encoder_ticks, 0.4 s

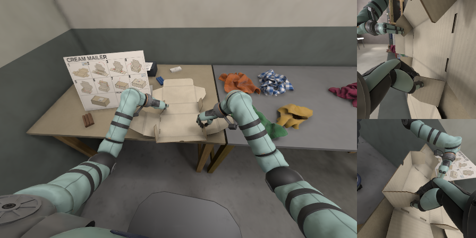R joints 45 17 -21 93 94 -109 -7, 489 -35 66, 2 0 -100, 6 100 0, 0, tips 10 35 104, 17 42 104, 5 47 106. L joints 35 21 1 90 82 -91 -66, 590 190 58, 61 -3 -79, 5 100 0, 0, tips 13 -34 103, 17 -44 105, 4 -43 106. Torso joints 218. Base. Head 10 44. Camera 151 15 553, 59 12 -80, 17 -98 -3
2564,2242,1810,3105,3114,803,1966,0,10,35,104,17,42,104,5,47,106,2444,2286,2057,3075,2983,1018,1299,0,13,-34,103,17,-44,105,4,-43,106,218,0,0,2048,2162,2548

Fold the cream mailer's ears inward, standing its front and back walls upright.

2602,2240,1815,3025,3200,749,1880,0,21,66,86,17,27,96,4,29,96,2423,2256,2044,3131,2858,1055,1408,1,17,-62,88,16,-24,94,5,-29,96,217,0,0,2048,2161,2548
